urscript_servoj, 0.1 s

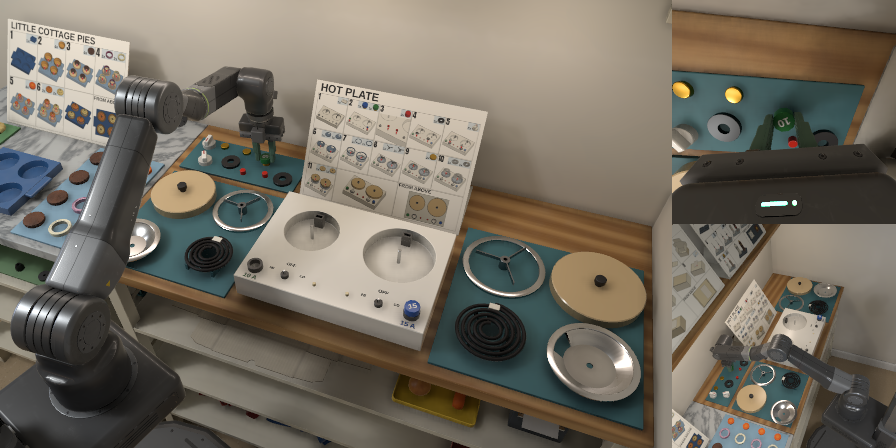R joints -21 69 36 0 75 -6, 757 194 36, 0 0 -100, 46 -89 0, 29. Torso joints 480. Base. Camera -101 -733 1019, 55 44 -71, 62 -79 -1
servoj([-0.3611, 1.2048, 0.6231, -0.0011, 1.3150, -0.1132])
rq_move(187)
set_torso([0.480])
set_base([0.000, 0.000, 0.0000])

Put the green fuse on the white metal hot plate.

servoj([-0.3604, 1.1906, 0.6161, -0.0009, 1.3360, -0.1139])
rq_move(209)
